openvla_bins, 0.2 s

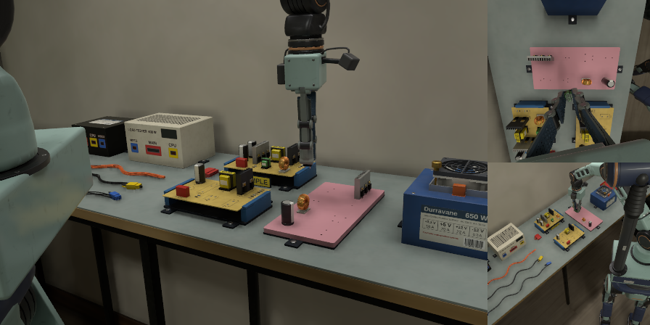R 122 -22 887, 6 96 29, -30 29 -91, 17. Base. Camera 350, -5 -96 -28

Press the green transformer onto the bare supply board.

109 121 124 124 58 108 0 128 128 128
